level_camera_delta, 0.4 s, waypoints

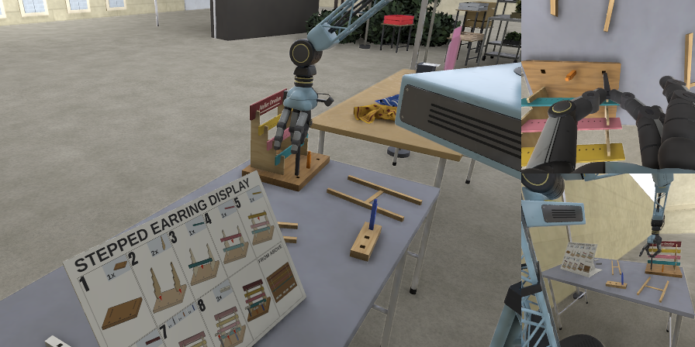R 134 493 1277, -3 100 -6, -51 -7 -86, 1, tips 0 -14 175, 30 95 176, 0 11 177, -30 94 176. Base. Camera 662, 1 44 90, 100 -1 0

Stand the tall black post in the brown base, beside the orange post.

R503508502500500500499t500520490i500500500m500469483r500500500 B500500500
